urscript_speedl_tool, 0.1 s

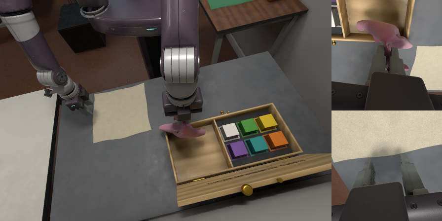R -408 605 347, 0 100 1, 19 1 -98, 44. L 5 459 208, 1 100 -4, -100 1 -7, 10. Base. Camera 1475, -9 88 46, 99 10 0

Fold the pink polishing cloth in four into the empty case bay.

speedl(in_tool([0.000, 0.000, 0.000, 0.00, 0.00, 0.00]), a=5) # right
rq_move(136) # right
speedl(in_tool([0.107, -0.015, 0.112, -0.01, -0.08, -0.28]), a=5) # left
rq_move(239) # left
set_base([0.000, 0.000, 0.00])
